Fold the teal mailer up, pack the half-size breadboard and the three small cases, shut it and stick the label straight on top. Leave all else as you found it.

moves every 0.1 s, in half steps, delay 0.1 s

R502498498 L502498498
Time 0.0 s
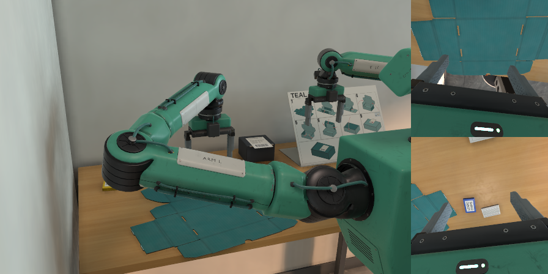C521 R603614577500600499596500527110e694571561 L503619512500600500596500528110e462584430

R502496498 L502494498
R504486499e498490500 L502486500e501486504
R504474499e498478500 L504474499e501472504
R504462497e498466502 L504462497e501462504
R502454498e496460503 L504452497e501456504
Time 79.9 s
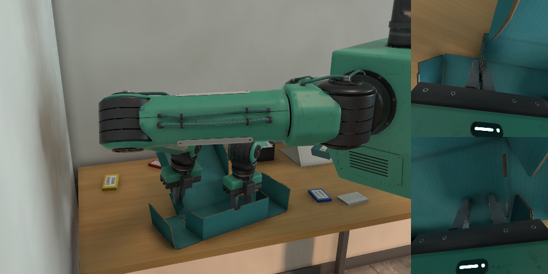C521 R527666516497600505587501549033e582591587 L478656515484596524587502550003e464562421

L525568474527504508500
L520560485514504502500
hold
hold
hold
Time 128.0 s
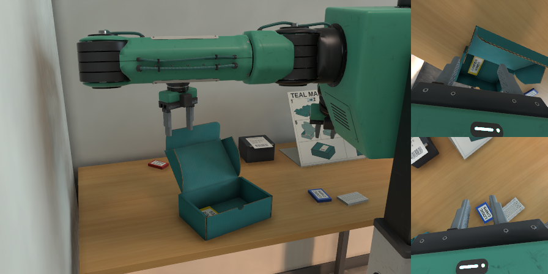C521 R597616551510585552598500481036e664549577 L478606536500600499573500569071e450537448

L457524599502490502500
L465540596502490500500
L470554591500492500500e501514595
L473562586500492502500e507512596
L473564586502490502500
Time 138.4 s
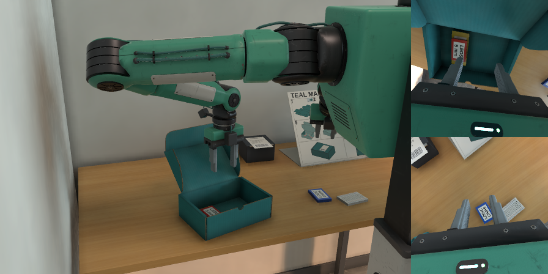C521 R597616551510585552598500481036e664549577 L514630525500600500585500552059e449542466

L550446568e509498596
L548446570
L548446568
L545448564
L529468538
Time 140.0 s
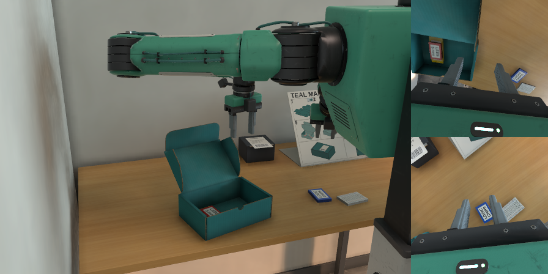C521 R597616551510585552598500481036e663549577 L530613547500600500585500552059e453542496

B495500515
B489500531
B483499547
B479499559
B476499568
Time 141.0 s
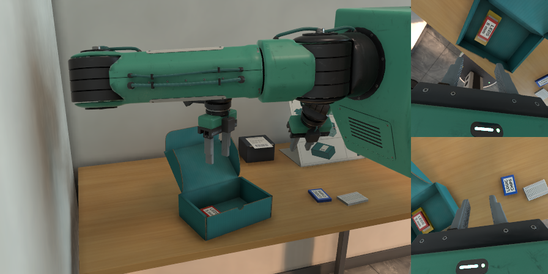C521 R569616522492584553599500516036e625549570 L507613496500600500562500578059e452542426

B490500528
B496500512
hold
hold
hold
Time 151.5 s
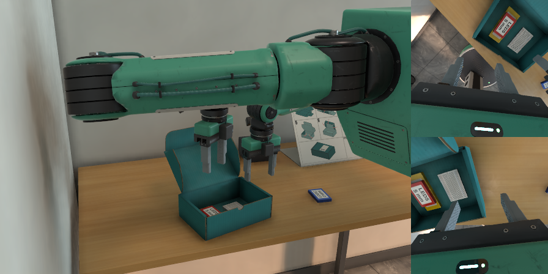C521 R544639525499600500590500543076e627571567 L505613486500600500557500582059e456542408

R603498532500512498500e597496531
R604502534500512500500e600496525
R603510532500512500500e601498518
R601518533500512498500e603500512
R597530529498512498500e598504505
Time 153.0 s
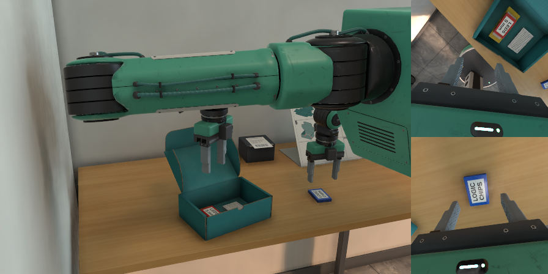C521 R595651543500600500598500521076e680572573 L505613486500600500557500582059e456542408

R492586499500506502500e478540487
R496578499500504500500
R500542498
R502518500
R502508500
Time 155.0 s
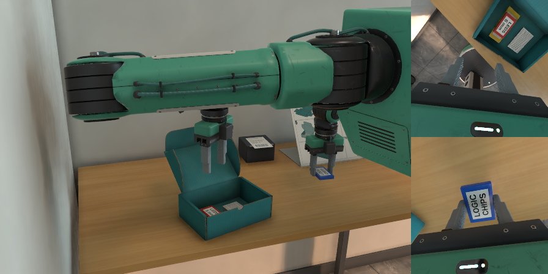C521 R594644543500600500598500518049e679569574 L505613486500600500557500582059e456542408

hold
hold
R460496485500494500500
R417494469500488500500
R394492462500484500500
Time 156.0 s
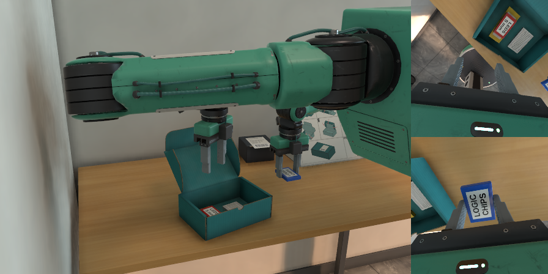C521 R561641531501600500594500535049e647571573 L505613486500600500557500582059e456542408

R400490463500486502500e399498467
R400492463500486502500
R400494463500484502500
R404502465500484500500
R419532471500488500500
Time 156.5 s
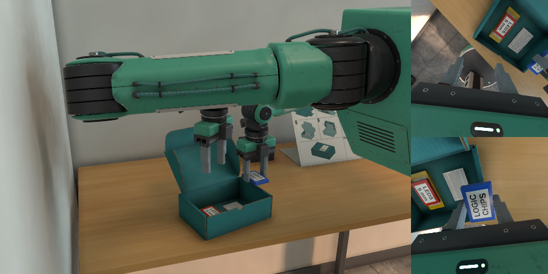C521 R535640522500600500588500548049e621571564 L505613486500600500557500582059e456542408

R440564478500492502500e443528449
R472592488e468540458
R494596497
R506576501
R506544501
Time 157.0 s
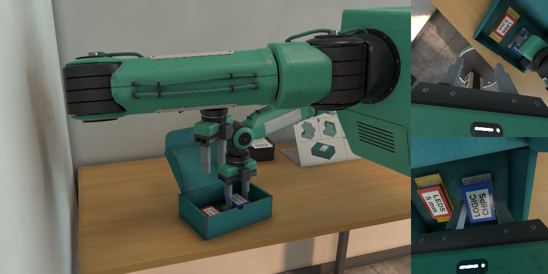C521 R524659518500600499586500552049e608579552 L505613486500600500557500582059e456542408

R504520499
R502508500502500500515
R502502500
R504500499500500500500
hold
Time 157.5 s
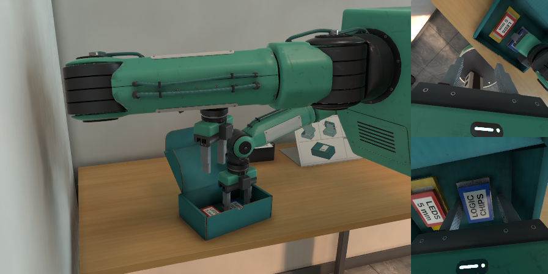C521 R524663518500600500585500552064e608582550 L505613486500600500557500582059e456542408

hold
hold
R504462499 L494466527500526498500
R502424500502500500496 L484432557499550494500
R500402498507500505500e496448527 L479416571499562492500
R501410490511500509500e493448523 L479418571499562492500
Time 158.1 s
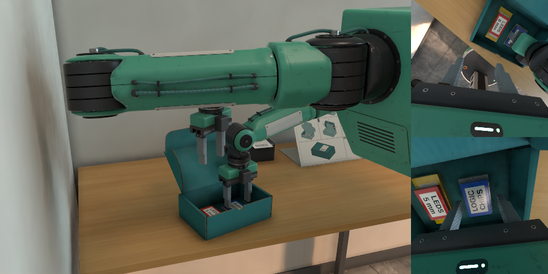C521 R524656518500600500586500552060e609579552 L503607491502600500570499571059e456540411

R506430467520500511500 L476422572501562492500
R508454438524500515500 L474428576501562492500
R511476420526500517500 L471446583499562492500e504480576
R511490416526500515500 L468462593499564492500e508484586
R511514430522500513500 L467480599499564492500e513496593
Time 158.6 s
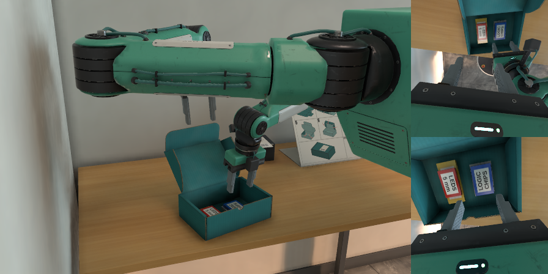C521 R525640507489598518586500552060e605571553 L496588511510599496597492523059e456534427

R509534448515498510500 L465492602501562492500e519500598
R506530473e487520478 L465504602501562494500
R505512489502500502500e494504489 L467512601501562494500
R502498500 L467524597501562494500
L468542593501562494500
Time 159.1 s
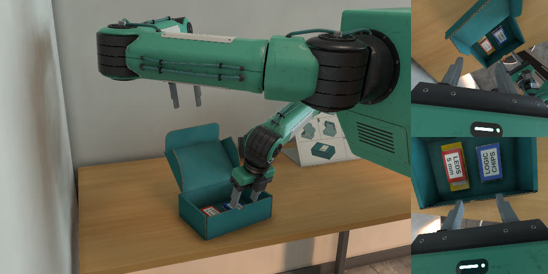C521 R526645496482594529585500552060e599573546 L486587538514598489593484467059e461533452

L467554587501562494500
L471564581501562494500
L475578566501556494500
L484592549501546496500
L491604525502528500500
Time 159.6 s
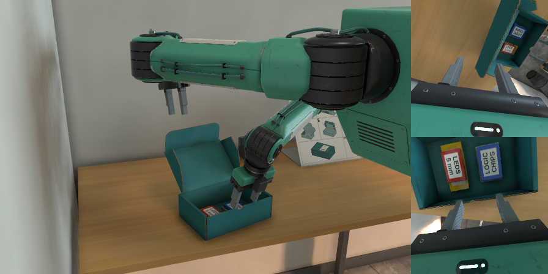C521 R526646496482594529585500552060e599574546 L478601560514597482561477424059e473541476

L499610506
L501612496e520556515
L503604494e520550515
L505564495
L506522497500500500500
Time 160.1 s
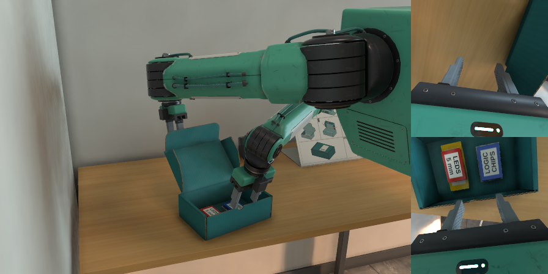C521 R526646496482594529585500552060e598574546 L477629563512597481551477417059e480555482

hold
hold
hold
hold
L502498498
L501496496
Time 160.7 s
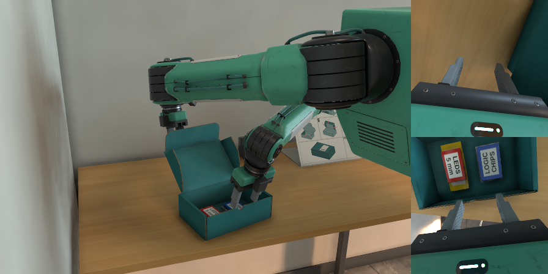C521 R526646496482594529585500552060e599574546 L477632563512597481551477417059e480556482

hold
hold
hold
R500516502 L509494489
R499530504 L517488475502500502505
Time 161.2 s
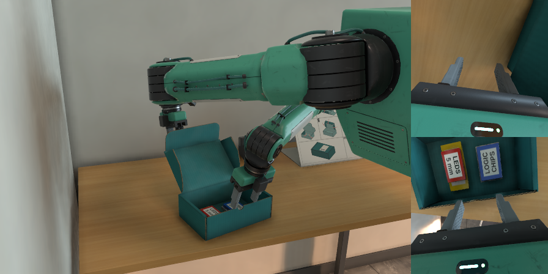C521 R526646496482594529585500552060e599574546 L477632562512597481551477417059e480556482

R500524502 L527472458500500500500
L533458445498500498512
L538456436495500497500e463476451
L541464432494500497520
L545478427489500495500
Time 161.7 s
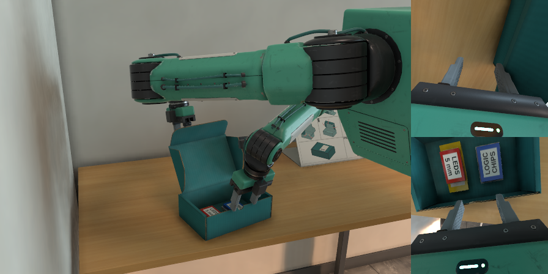C521 R526648496481594530585500552060e599575546 L484624550513597480551476417069e471552471

L546498425487500492505
L546518425484500488500
L545534427480500489504e493518477
L541546434478500489500
L537550443480500489500
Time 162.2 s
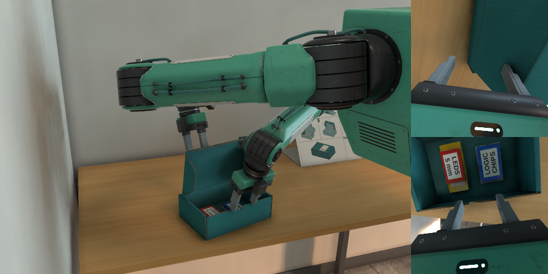C521 R526648496481594530585500552060e599575546 L496627531520592467548462421087e466553460

L521534465487500492500
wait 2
L502498500
R502514500
R503498495
R510478485495500497500 L502500500
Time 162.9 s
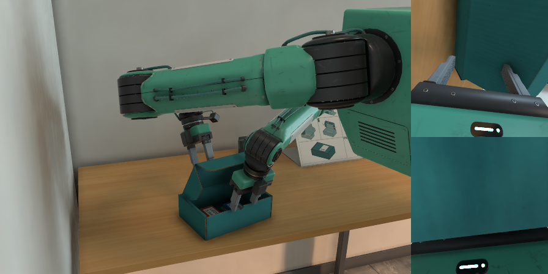C521 R526648496481594530585500552060e599575546 L499633525524589460546454424087e466558459

R526456456485500490500e499488504 L503502495500500498500
R541438434476500485500 L509508491498500498504
R535424447483500490500 L514524484494500497500
R517418475 L517540477489500495505
R499446506 L515544480489500493500
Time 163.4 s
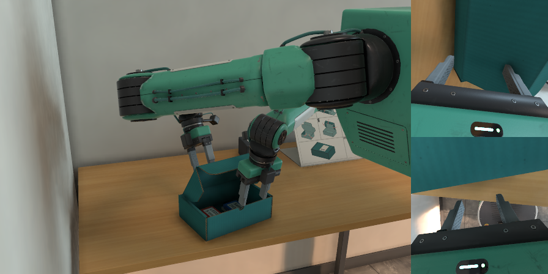C521 R532636486489598518585500552060e599573547 L500636523526587458545451426092e466559459

R487488522 L510540485491500493500
R486522528 L507524491
R487536526500500500500e506508503 L503510495498500500500
R484538530
R482534533
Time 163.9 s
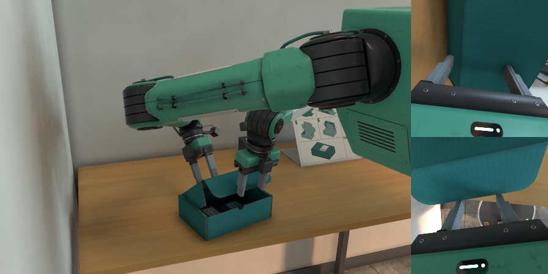C521 R530634490490598517585500552060e599571548 L502642521530582451543443430093e469564461

R484528530 L504504497505500503500
R487526526 L504500497506500503500
R492528517 L505504495511500507500
R497530510 L505508493514500510497
R504522499 L507510493517500510500e489490481
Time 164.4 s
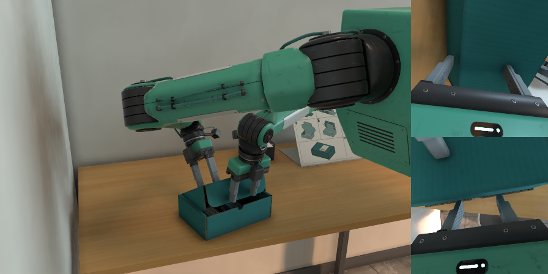C521 R526642497489598517585500552060e601574548 L502644520528584454544446428093e468564459

R507512493 L507512493520500511500
R510502485 L507514493522500513500
R515494478 L507518493522500513500
R522474467e492490499 L505518493522500513500
R527456458 L505518495520500513497
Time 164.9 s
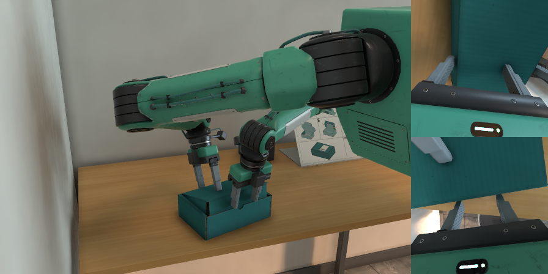C521 R527645494489598518585500552060e601576547 L503648519519593470549464420090e464562453

R520464469 L504516497515500510500
L502516500509500505500
L502512500504500501500
hold
hold
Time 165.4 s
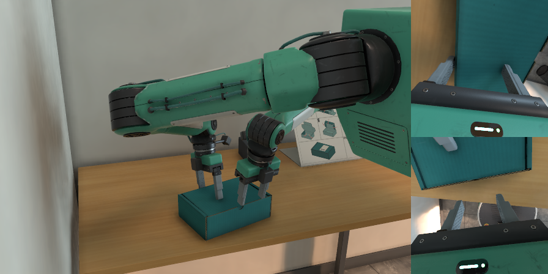C521 R531639489489598518585500552060e599574547 L504652518512597480551477417088e463563449

hold
R514498543505488495486 L498476502
R524498590511476490500 L497450506
R530496615515470488500 L497434510
R532496613514468486500e541454551 L499440510e494470503
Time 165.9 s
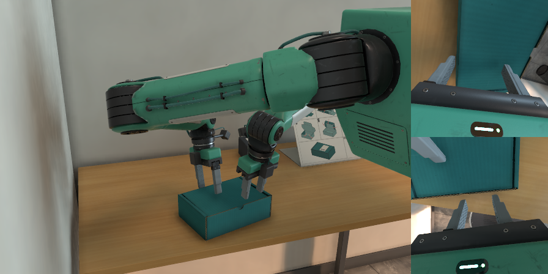C521 R533639501491597522579494561046e603571552 L503646519512597481551477417087e463561448

R529496611514468486500e541452547 L499462504
R527498609515470488500e542456543 L500484500
R527498609515470488500e542458539
R527496611515468488500
R530496613514468486500
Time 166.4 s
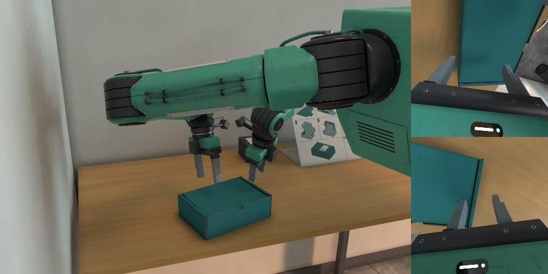C521 R540639530494595532557477579046e614559564 L502639520512597481551477417087e462557448

R529498611514470486500
R527496611515470488500
R527496609515470488500e539466523
R527496609515470488500e535466519
R527496611515470488500e539468519
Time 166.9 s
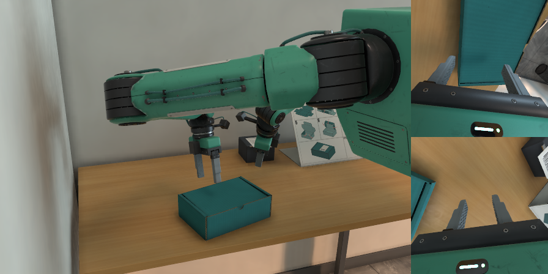C521 R546639559494590542529461587046e625550571 L502639520512597481551477417087e462557448

R529498611513468488500e539476517
R527496611515468488500e538478515
R527496609515470488500e532482512
R527496609515470488500e530486510
R527496607514470486500e529484508
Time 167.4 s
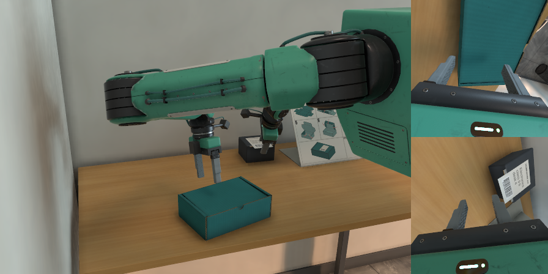C521 R553638589491585551500448586046e635543576 L502639520512597481551477417087e462557448

R526494603513470488500e523486507
R517496564509482493500e515498504
Re506506501
hold
hold
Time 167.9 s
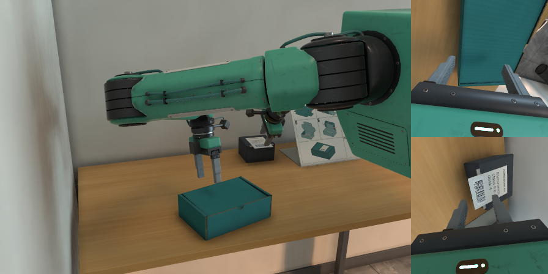C521 R556638606488582556482443580046e641541577 L502639520512597481551477417087e462558448

hold
hold
R501532510
R501560522
R499558534e493564493
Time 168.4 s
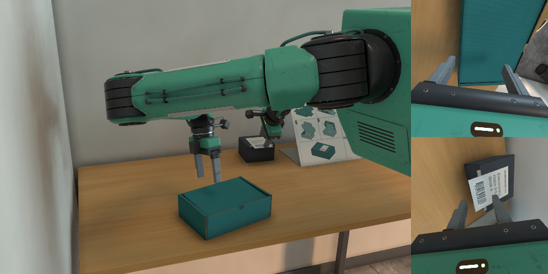C521 R556643607488582556482443580046e640542577 L503639520512597481551477417087e462557448

R496532543500500500480e499552494
Re499526496
R502496502500500502468
R503488492
R503498490498500500493
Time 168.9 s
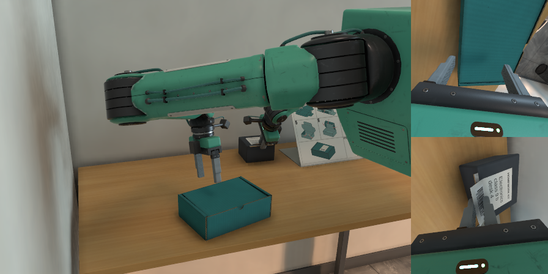C521 R555648613488582556483442580013e640551576 L503639520512597481551477417087e462557448

R503498490500500500493
R506506483498500498495
R505506481496500499495
hold
hold
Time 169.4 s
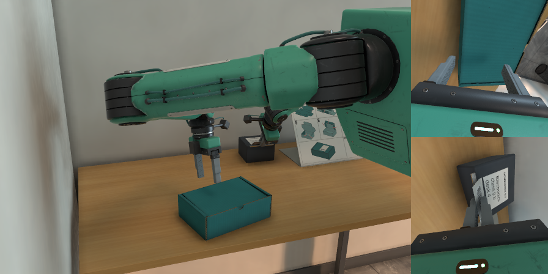C521 R555646613487580558483441579006e640550577 L502639520512597481551477417087e462557448

R505508479
R505492479
R504468483
R501438494
R499410510e513448506
R498406518e511444505
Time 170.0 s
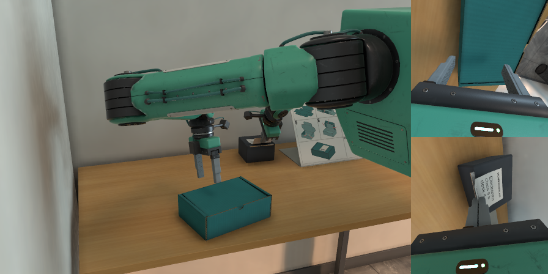C521 R555640612488582556483442580000e642546577 L502639520512597481551477417087e462557448

R498412514e508450503 Le503502508
R498416512e508452501
R499422510
R501448506
R504480499
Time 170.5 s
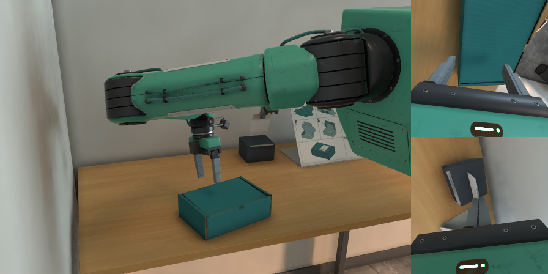C521 R554618616488582556483443580000e646532578 L502639520512597481551477417087e462557448

hold
hold
R484500460504496501500 L485496496512498496473
R469498417506492503500 L471492494525496493500
R459496393506490503500 L460490491531496492500
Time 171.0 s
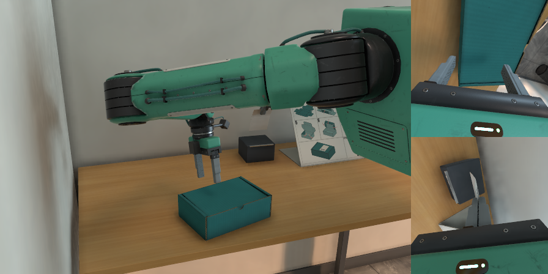C521 R554615614487582556482442580000e646531578 L502639520513598483551479416075e461557446

R461496394506490503500e456500490 L462490491531496492500
R462500396506490501500e450498487 L465492493531496490500
R464502400506490503500e447500485 L467492494527496490500
R462500398505490503500 L480494499517498494500
R464498400505490503500 L494496499
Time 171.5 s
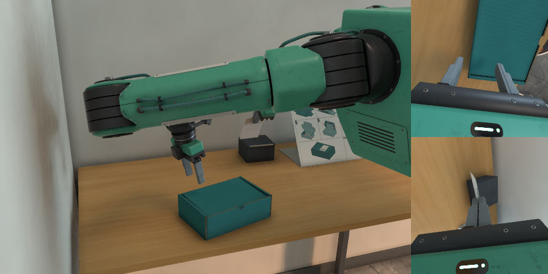C521 R543615587480578560477437574000e635530576 L491637518521597511553498415060e457556426

R464500400506488503500
R464500398506488501500e434510473
R462498398506490501500e429506467
R462498396506490503500e431508465
R464498398506490503500e432514463
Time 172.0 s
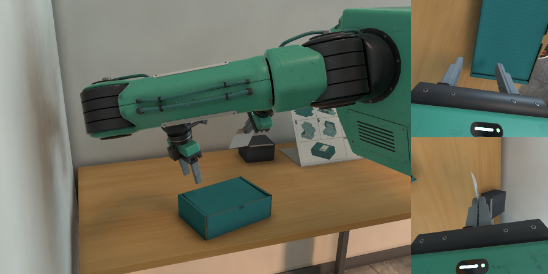C521 R533615560473574561471433568000e619532569 L490637519522597513553499415060e457556424

R464498398506490503500e434514461
R464498398505490503500e429514451
R464500398506490503500
R462498398506490503500
R464504400506490503500
